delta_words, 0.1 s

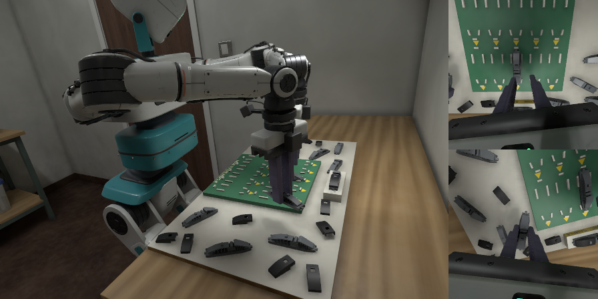R 95 340 526, 0 100 0, 79 0 61, 22. L 167 337 712, -1 100 1, 34 -1 94, 33. Base. Camera 426, -5 37 93, 99 12 0

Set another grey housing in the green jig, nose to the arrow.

R right 2 up 4 away 18 cw 21 close 22 L right 27 away 10 ccw 13 B500500500
